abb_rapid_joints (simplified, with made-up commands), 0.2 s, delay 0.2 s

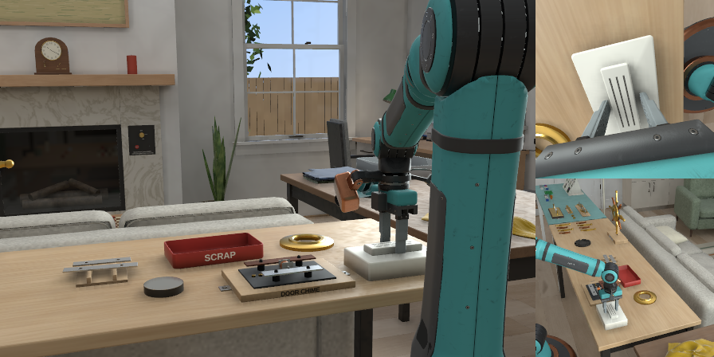R joints 25 -13 123 0 69 -111, 463 -191 55, 0 0 -100, -100 8 0, 52. Camera -488 480 374, 92 -37 -15, -38 -93 -2
MoveAbsJ [25.3,-12.6,123.3,-0.1,69.2,-110.8], v10, fine, tool0;
g_MoveTo 52.3;

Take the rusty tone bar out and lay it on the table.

MoveAbsJ [25.2,-13.2,121.9,-0.1,71.1,-110.7], v40, fine, tool0;
